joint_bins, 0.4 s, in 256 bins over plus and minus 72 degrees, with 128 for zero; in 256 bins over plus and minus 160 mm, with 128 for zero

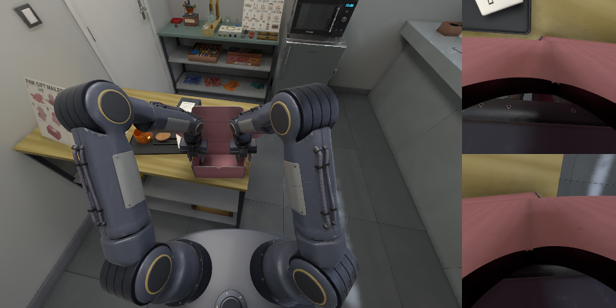R joints -34 53 -20 91 -11 46 29, 488 -59 58, 0 -9 -100, -1 -100 9, 42. L joints -11 44 -3 97 -32 47 32, 489 159 61, 0 8 -100, -1 -100 -8, 42. Torso joints 553. Base. Head 0 54. Camera 49 1 717, 58 0 -81, 0 -100 0

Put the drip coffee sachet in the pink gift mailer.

128 110 132 127 128 145 117 91 134 109 136 128 136 144 107 98 128 128 128 128 128 128
